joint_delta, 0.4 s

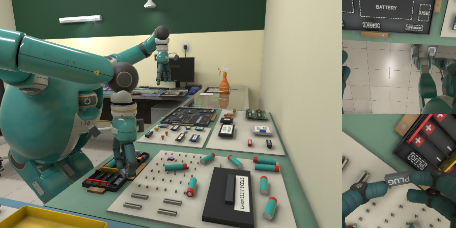R joints 123 91 -104 103 104 -75 -98, 496 -366 46, -2 0 -100, -67 75 2, 23, tips 0 -22 129, 12 20 131, -12 16 129. L joints 105 103 -49 126 -62 102 -35, 367 313 203, 0 0 -100, 0 -100 0, 126, tips 0 75 145, 12 -74 147, -12 -74 147. Torso joints 373. Base. Camera 767 -859 327, -29 93 -24, 96 29 -2

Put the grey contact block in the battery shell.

R533526467554505513933485t500503499i500494498m500499501 L501500500500500501500500
